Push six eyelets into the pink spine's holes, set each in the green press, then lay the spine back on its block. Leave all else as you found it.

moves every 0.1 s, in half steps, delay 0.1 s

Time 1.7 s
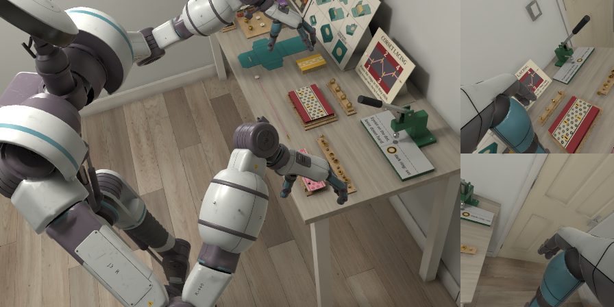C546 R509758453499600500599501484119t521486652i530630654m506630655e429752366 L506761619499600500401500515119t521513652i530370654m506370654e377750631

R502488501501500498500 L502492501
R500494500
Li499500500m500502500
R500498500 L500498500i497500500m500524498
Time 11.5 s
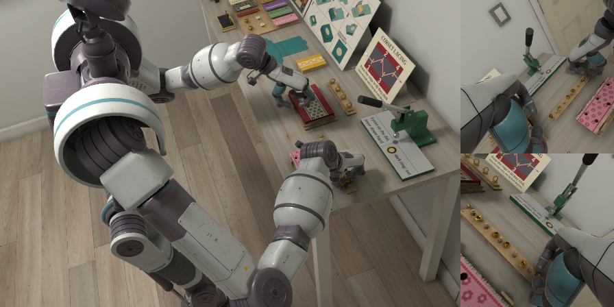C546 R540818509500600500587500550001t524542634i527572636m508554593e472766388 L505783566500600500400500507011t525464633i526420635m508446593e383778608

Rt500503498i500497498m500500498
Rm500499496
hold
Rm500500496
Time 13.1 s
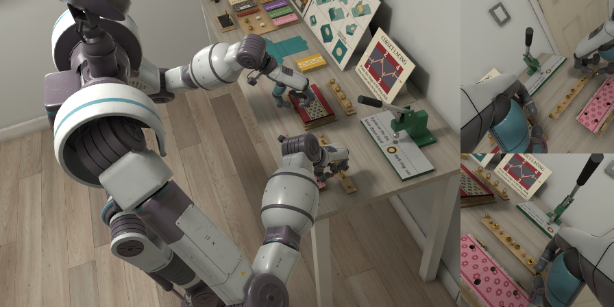C546 R525809509502600500586498551001t524542633i527571636m508555583e468766384 L505782566500600500400500507011t525464633i526420635m508446593e383778608

R455516500
R482518502
R496516500t500503499i500497498
hold
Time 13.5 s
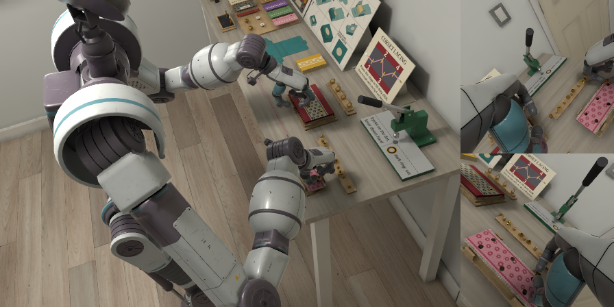C546 R518812509502600500586498551001t525542633i527571636m508555583e464768383 L505783566500600500400500507011t525464633i526420635m508446593e383778608

Rm500500501
hold
hold
hold
R499502502
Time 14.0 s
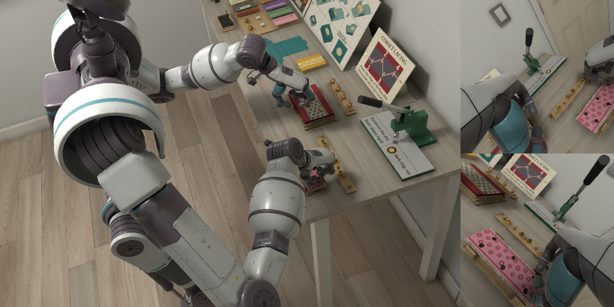C546 R518812509502600500586498551001t524542633i527571636m508555583e464768383 L505783566500600500400500507011t525464633i526420635m508446593e383778608

R496504505
R494504504
R497504501
R500504500
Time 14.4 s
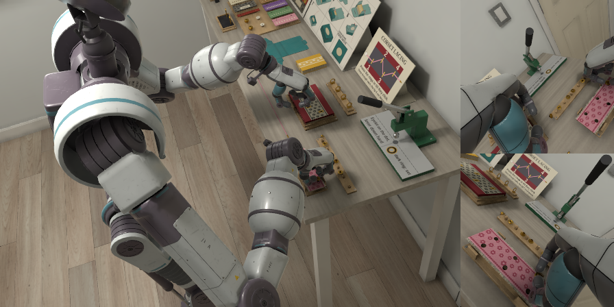C546 R518813509502600500586498551001t524542633i527571636m508555583e464768383 L505783566500600500400500507011t525464633i526420635m508446593e383778608

R500504500
hold
R500502500
R500504500
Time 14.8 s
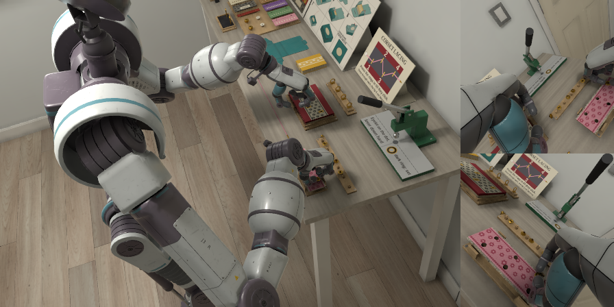C546 R518814509502600500586498551001t524542633i527571636m508555583e464768383 L505783566500600500400500507011t525464633i526420635m508446593e383778608

hold
R500504500
R500504500
hold
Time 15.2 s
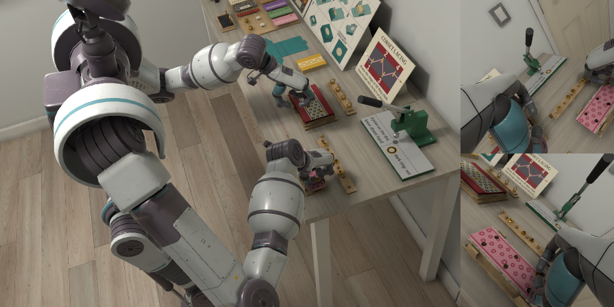C546 R518814509502600500586498551001t524542633i527571636m508555583e464768383 L505783566500600500400500507011t525464633i526420635m508446593e383778608

R500504500
hold
R500504500
hold
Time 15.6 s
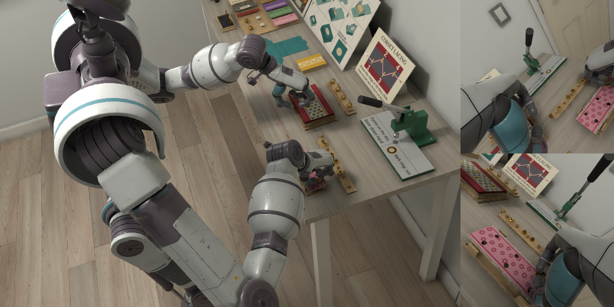C546 R518815509502600500586498551001t524542633i527571636m508555583e463769383 L505783566500600500400500507011t525464633i526420635m508446593e383778608

R500504500
R500500500t500502499
hold
R500500500
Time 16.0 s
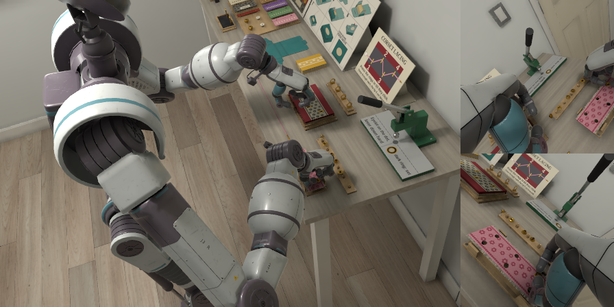C546 R518815509502600500586498551001t524541633i527571635m508555583e463769383 L505783566500600500400500507011t525464633i526420635m508446593e383778608

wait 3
R498500499i501498499
Rt500501500i500499500
Rt500499500i500501500
hold
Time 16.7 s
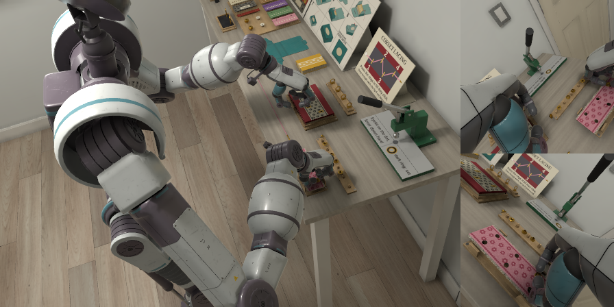C546 R517815509502600500586498551001t524541633i527571635m508555583e463769383 L505783566500600500400500507011t525464633i526420635m508446593e383778608

Rt500498500i500502500
Rt500498500
R500498500t500499500i500502500m500500501
Rt500501500
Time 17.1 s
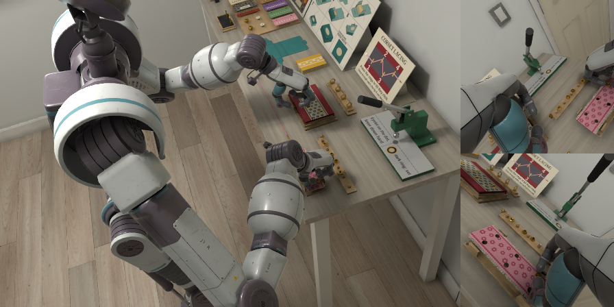C546 R517815509502600500586498551004t524539633i527573635m508555584e463769383 L505783566500600500400500507011t525464633i526420635m508446593e383778608

R500496500i499502500m500500503
R500494500m500499506
R501492498t500504500i500497500m500499508
R501494498t500506500i501495500m500500506
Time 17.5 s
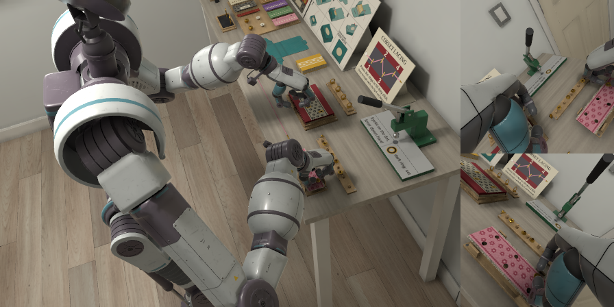C546 R517814509502600500586498551004t524541633i526575636m508554588e463769383 L505783566500600500400500507011t525464633i526420635m508446593e383778608

R503498497i501495500
R503500497t500504500i501495500
R501502496t500503500i501495500
R501506498t500503500i500495500
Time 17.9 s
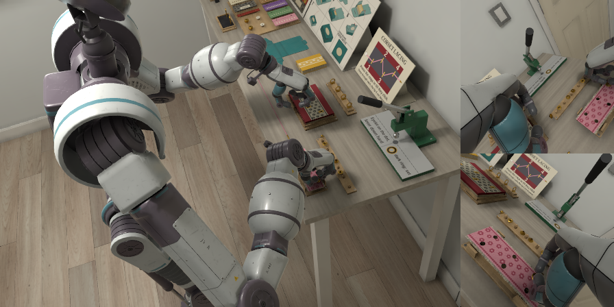C546 R518814509502600500586498551000t524547634i528568636m508554593e464768383 L505783566500600500400500507011t525464633i526420635m508446593e383778608

R500510500t500504500i500497500
R500512500t500501499i500499499
R498516499t500503498i500497498m500500498
R498520499t501505497i501495498m500499496
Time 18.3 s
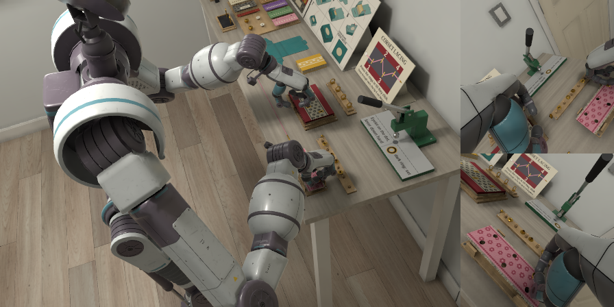C546 R518815509502600500586498551000t524549633i528566634m508554592e463768383 L505783566500600500400500507011t525464633i526420635m508446593e383778608

R498520499500500500500i501494498
R498520499m500500496
R498520499m500500496
Rm500500496
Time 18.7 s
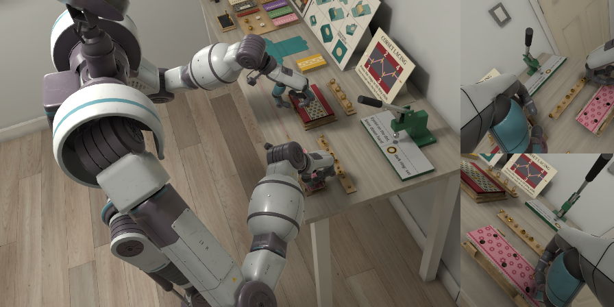C546 R518815509502600501586497550000t524549632i528565633m509554587e463769383 L505783566500600500400500507011t525464633i526420635m508446593e383778608

R498520499m500500496
Rm500500496
Rm500500496
R498514499m500500496
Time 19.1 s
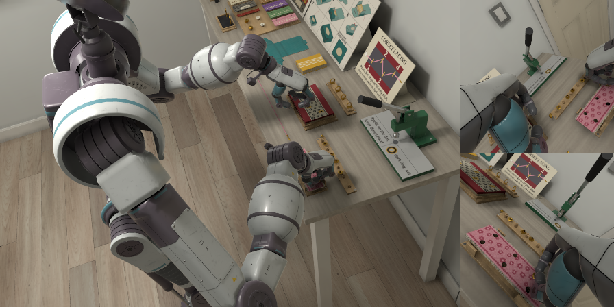C546 R518815509502600501586497550000t524549632i528565633m509554582e463769383 L504783566500600500400500507011t525464633i526420635m508446593e383778608

R498502499m500501497
R499486502t501504499i500497499m500501499
R500464504t501498500i500503500m500500504
R507454522500496500500t500491501i498511501m500499511
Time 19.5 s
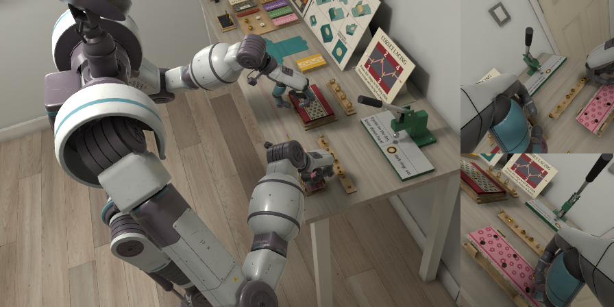C546 R518812509502600501586498551000t524549632i528565634m509555580e464768383 L505783566500600500400500507011t525464633i526420635m508446593e384778608

R515470557500488500500t500487502i498515501e540498547
R522492588499484502500t500490501m500500505e549504574
R527500602499482502500m500500503
R529502603499482502500m500501503
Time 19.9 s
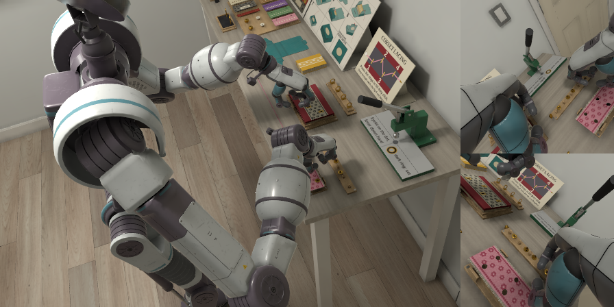C546 R522808525501600501581499559009t524537634i526580635m509554590e473769397 L505782566500600500400500507011t525464633i526420635m508446593e384778608

R527504602500482500500
R523506597500482500500
R521510585502484501500m500500501
R518518565502488501500e521496553
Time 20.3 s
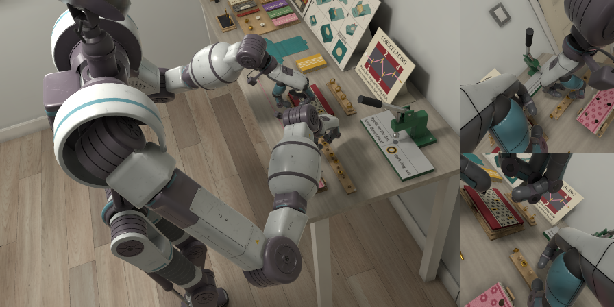C546 R527809543500600500573500568011t524537633i526580635m509555592e479769411 L505783566500600500400500507011t525464633i526420635m508446593e384778608

R509528533
R503528508
R499520497
hold
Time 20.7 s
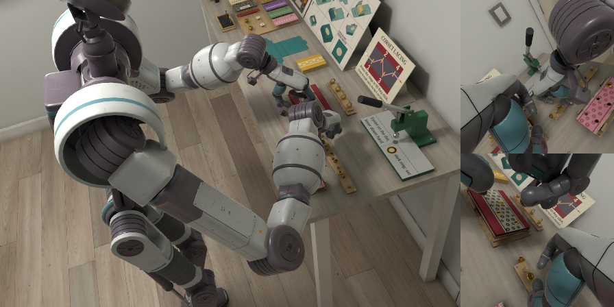C546 R529814550500600500571500571010t524537633i526580635m509554593e481770419 L505783566500600500400500507011t525464633i526420635m508446593e384778608

hold
hold
hold
R499508504
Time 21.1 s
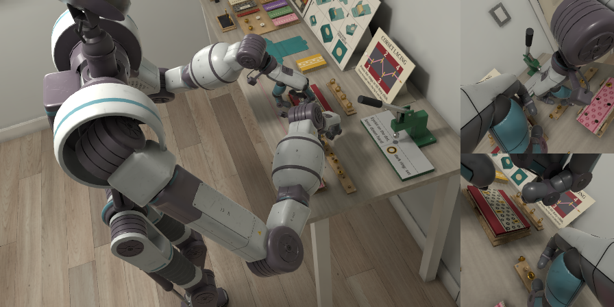C546 R529814550500600500571499571010t524537633i526580635m509554593e480770419 L505783566500600500400500507011t525464633i526420635m508446593e383778608

R497514507
R498518510
R499518508
R500516506
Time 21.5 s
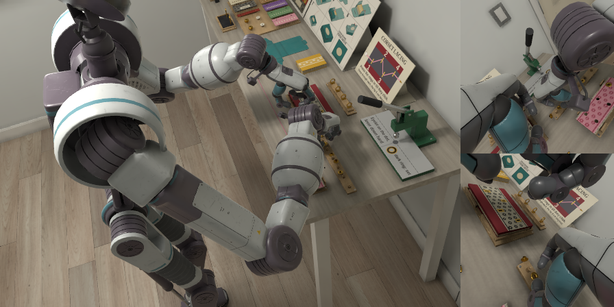C546 R529817551500600501571500571010t524537633i526580635m509554593e480771420 L505783566500600500400500507011t525464633i526420635m508446593e383778608

R499512502
R500506500
hold
hold
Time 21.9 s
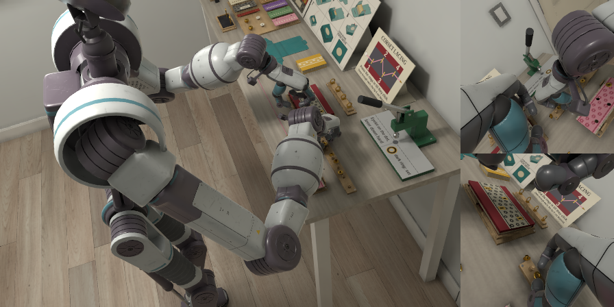C546 R529819552500600501571499571010t524537633i526580635m509554593e479772421 L505783566500600500400500507011t525464633i526420635m508446593e383778608

Rt500501500i500498500
Rt500505500i501495500
hold
Ri501495500
Rt500502500i500495500
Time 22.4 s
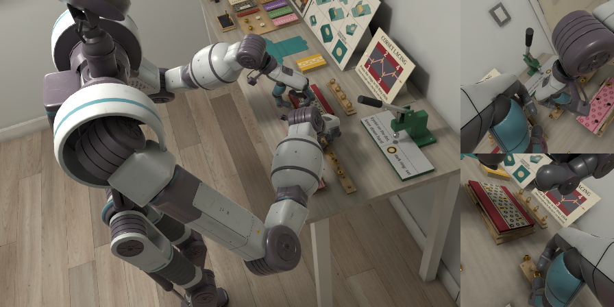C546 R529819552500600501571499571003t524541633i527575635m509554593e479772421 L505783566500600500400500507011t525464633i526420635m508446593e383778608

Rt500502500i500495500
Rt500498500i500499500
Rt500500499i500499499m500500499
Rt500502498i500498498m500500496
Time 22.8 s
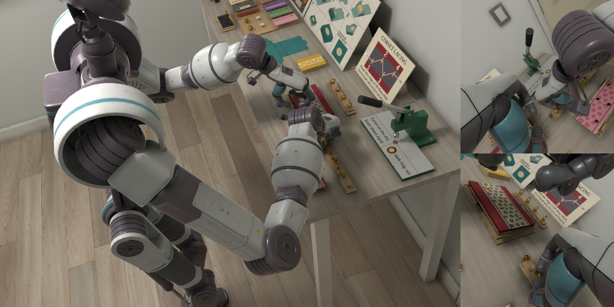C546 R529819552500600501571499571003t524540633i527573635m509554593e479771421 L505783566500600500400500507011t525464633i526420635m508446593e383778608

hold
Rt500504499i500497499m500500496
Rm500500496
Rm500500496
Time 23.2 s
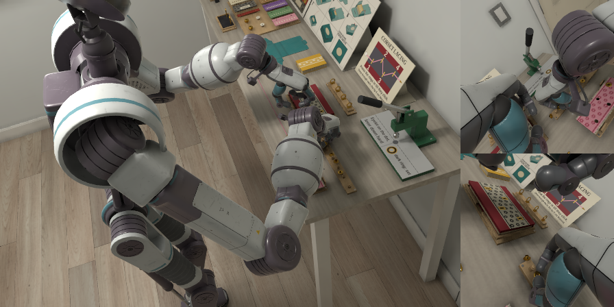C546 R529819552500600501571499571001t524542633i527572635m509555587e479771421 L505783566500600500400500507011t525464633i526420635m508446593e383778608

R500498500t501503499
R500486500i501497499
R498470499m500500499
R488458491
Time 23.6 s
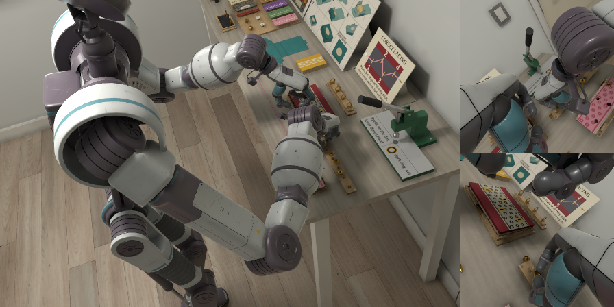C546 R528816552500600501571499571000t524542633i527572635m509554585e480771421 L505783566500600500400500507011t525464633i526420635m508446593e383778608

R474460479
R450476462e487500455
R434492449501500498500e476506439
R432500448
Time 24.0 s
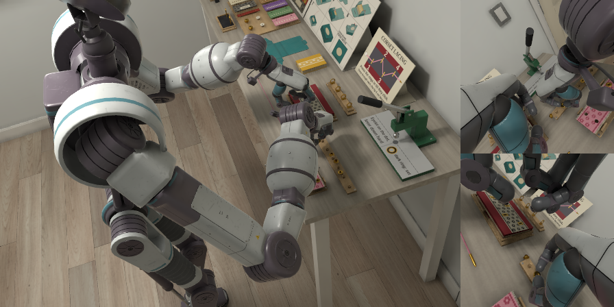C546 R521810546501600501571499571000t524542633i528572635m509554584e479771416 L505783566500600500400500507011t525464633i526420635m508446593e383778608

R440504456
R465512474
R485522490
R496518499499500502500
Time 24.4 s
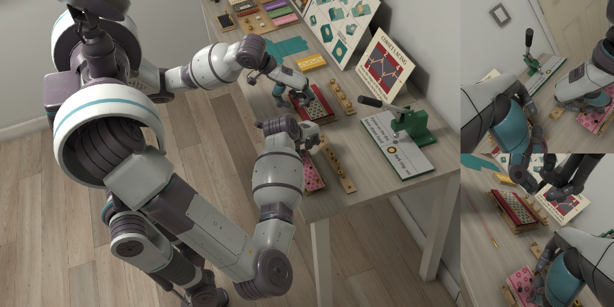C546 R511812538502600501571498571000t524542633i528572635m509554584e472773405 L505783566500600500400500507011t525464633i526420635m508446593e383778608

hold
hold
hold
hold
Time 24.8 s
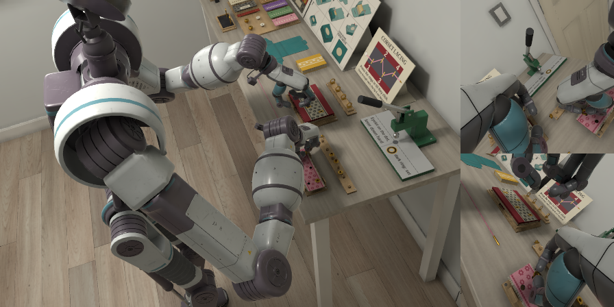C546 R511813538501600501571498571000t524542633i528572635m509554584e472773405 L505783566500600500400500507011t525464633i526420635m508446593e384778608

R498502499
hold
R498504499
hold
R498504499
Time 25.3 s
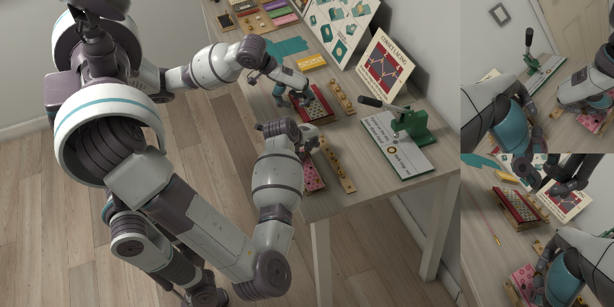C546 R510814538501600501571498571000t524542633i528572635m509554584e471773405 L505783566500600500400500507011t525464633i526420635m508446593e384778608

hold
R500504500
hold
R500504500
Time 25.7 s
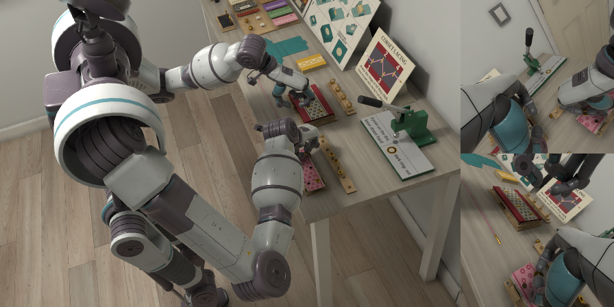C546 R510814538501600501571498571000t524542633i528572635m509554584e471773404 L505783566500600500400500507011t525464633i526420635m508446593e384778608

hold
R500504500
hold
R500504500
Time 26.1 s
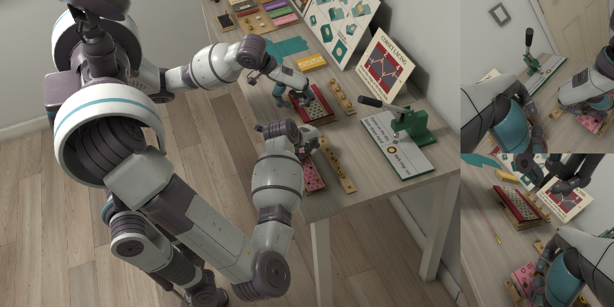C546 R510815538501600501571498571000t524542633i528572635m509554584e471773404 L505783566500600500400500507011t525464633i526420635m508446593e384778608

R500504500
R500504500
R500500500
hold
hold
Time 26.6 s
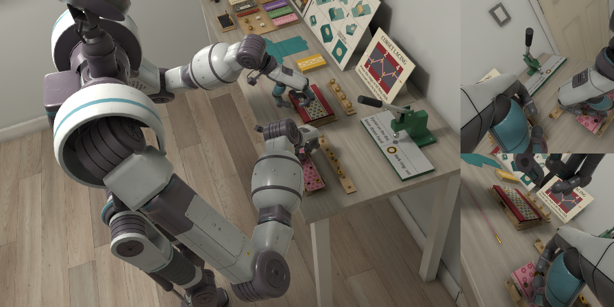C546 R510815538501600501571498571000t524542633i528571635m509554584e471774405 L505783566500600500400500507011t525464633i526420635m508446593e383778608

hold
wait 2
Rt501502499i500498499
Rt500501500i500499500
Rt500499500i500501500
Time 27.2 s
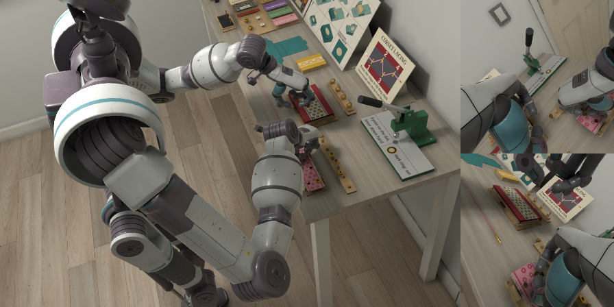C546 R510815538501600501571498571000t524542633i527571635m509554584e471774405 L505783566500600500400500507011t525464633i526420635m508446593e384778608

hold
R500500500t500498500i500502500
hold
hold
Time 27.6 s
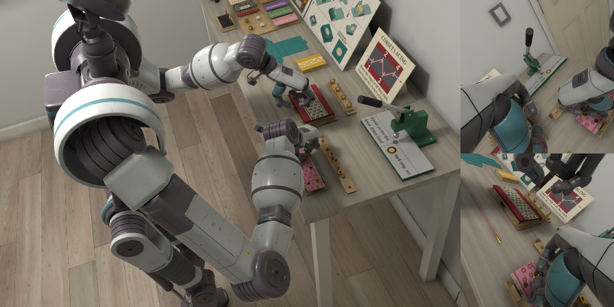C546 R510815538501600501571498571003t524540633i527573635m509554584e471774405 L505783566500600500400500507011t525464633i526420635m508446593e384778608

R500498500t500501500
R500496500t500501500
R500492500i500502500m500500503
R500492500t500504500i500497500m500500509
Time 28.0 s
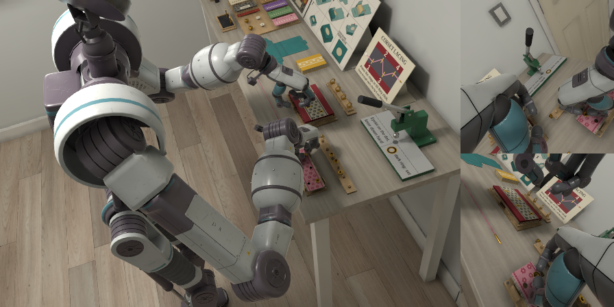C546 R510814538501600501571498571003t524541633i527574635m509554585e471773405 L505783566500600500400500507011t525464633i526420635m508446593e384778608

R500494500t500505500i500496500
Rt500505500
Rt500504500i500495500
R501504498t500503500
